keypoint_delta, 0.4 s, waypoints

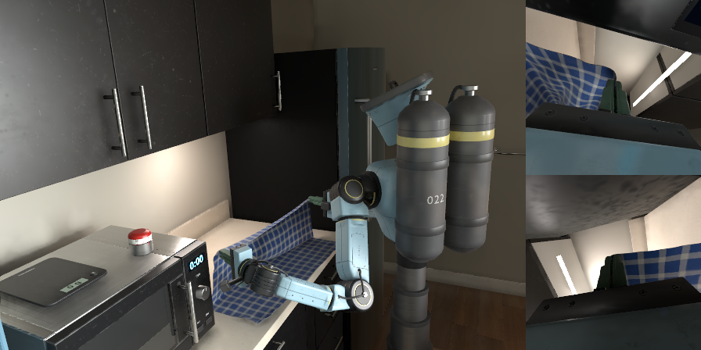R 174 581 1709, -76 -3 65, -3 100 1, 2. L -157 558 1170, -61 -3 79, 2 -100 -3, 2. Camera 1678, -2 26 97, 100 7 0

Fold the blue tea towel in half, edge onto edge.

R489496505502497502502487502 L487492510494497496494487496
